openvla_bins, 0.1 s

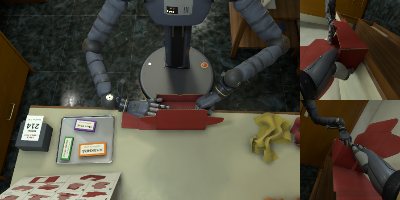R 32 56 1307, 72 35 60, 65 -4 -75, 30, tips 56 103 74, 27 144 97, 4 153 102, -17 144 98, -40 122 85. L 238 79 1262, 2 90 44, 100 1 -8, 3, tips 15 -38 122, 22 -56 124, 4 -56 124, -12 -57 121, -28 -56 109. Base. Camera 1218, -7 -42 -90

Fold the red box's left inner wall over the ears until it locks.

128 128 128 128 128 128 83 126 128 128 128 128 128 128 128 128 128 128 128 128 128 128 128 129 130 128 128 128 0 128 128 128 128 129 127 128 128 128 128 128 128 128 128 128 128 128 128
